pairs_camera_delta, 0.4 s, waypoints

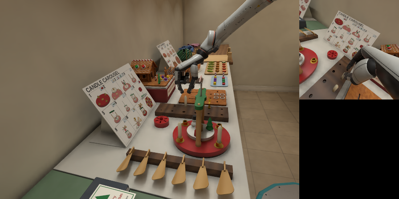R 191 -50 952, 0 98 21, -99 -2 10, 4, tips 21 48 177, 23 84 178, 9 62 106, -14 57 94, -30 55 85. Base. Camera 485, -10 -91 -41

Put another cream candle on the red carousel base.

position x=+1 y=+8 z=+6 rotation rx=+0.4 ry=+0.2 rz=+0.3 thumb thumb_x=+0 thumb_y=+0 thumb_z=+0 index index_x=-1 index_y=+0 index_z=+0 middle middle_x=+0 middle_y=+0 middle_z=+0 ring ring_x=+0 ring_y=+0 ring_z=+0 little little_x=+0 little_y=+0 little_z=+0 | base forward=+0 left=+0 turn_left=+0.0
